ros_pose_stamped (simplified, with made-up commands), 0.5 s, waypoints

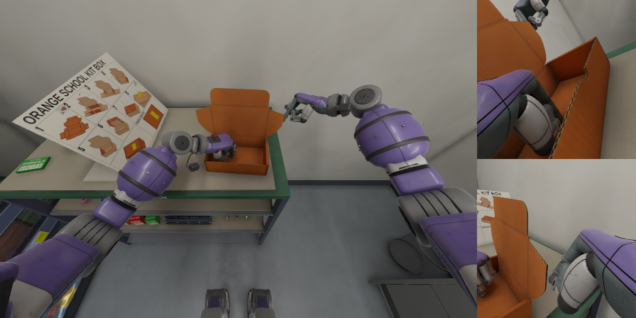R 577 -161 1030, -2 61 -79, 84 44 32, 0, tips 21 44 80, 17 47 124, 6 43 75, -10 40 66. L 510 30 902, 17 -28 -95, -47 82 -32, 0, tips 21 -44 80, 17 -52 125, 6 -44 75, -10 -40 66. Base. Head 0 52. Camera 123 0 1384, 62 0 -79, 0 -100 0
right_pose: {position: {x: 0.5772, y: -0.1612, z: 1.0296}, orientation: {x: -0.450, y: -0.833, z: -0.278, w: 0.161}}
right_gripper: {position: 0.0000}
right_thumb: {thumb_x: 0.0213, thumb_y: 0.0444, thumb_z: 0.0802}
right_index: {index_x: 0.0173, index_y: 0.0473, index_z: 0.1244}
right_middle: {middle_x: 0.0062, middle_y: 0.0432, middle_z: 0.0747}
right_ring: {ring_x: -0.0099, ring_y: 0.0404, ring_z: 0.0657}
left_pose: {position: {x: 0.5103, y: 0.0298, z: 0.9023}, orientation: {x: -0.255, y: 0.953, z: -0.158, w: 0.045}}
left_gripper: {position: 0.0000}
left_thumb: {thumb_x: 0.0210, thumb_y: -0.0440, thumb_z: 0.0802}
left_index: {index_x: 0.0166, index_y: -0.0516, index_z: 0.1250}
left_middle: {middle_x: 0.0057, middle_y: -0.0437, middle_z: 0.0746}
left_ring: {ring_x: -0.0101, ring_y: -0.0399, ring_z: 0.0659}
base: {forward: 0.0000, left: 0.0000, turn_left: 0.000}
head: {pan: 0.001, tilt: 0.907}

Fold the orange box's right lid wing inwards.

right_pose: {position: {x: 0.5318, y: -0.1364, z: 1.0222}, orientation: {x: -0.457, y: -0.824, z: -0.326, w: 0.075}}
right_thumb: {thumb_x: 0.0213, thumb_y: 0.0446, thumb_z: 0.0800}
right_index: {index_x: 0.0173, index_y: 0.0483, index_z: 0.1244}
right_middle: {middle_x: 0.0063, middle_y: 0.0432, middle_z: 0.0746}
right_ring: {ring_x: -0.0099, ring_y: 0.0404, ring_z: 0.0656}
left_pose: {position: {x: 0.5090, y: 0.0305, z: 0.8943}, orientation: {x: -0.263, y: 0.952, z: -0.149, w: 0.043}}
left_thumb: {thumb_x: 0.0215, thumb_y: -0.0441, thumb_z: 0.0807}
left_index: {index_x: 0.0177, index_y: -0.0421, index_z: 0.1218}
left_middle: {middle_x: 0.0057, middle_y: -0.0437, middle_z: 0.0745}
left_ring: {ring_x: -0.0101, ring_y: -0.0400, ring_z: 0.0659}
base: {forward: -0.0001, left: 0.0002, turn_left: 0.000}
head: {pan: 0.003, tilt: 0.905}
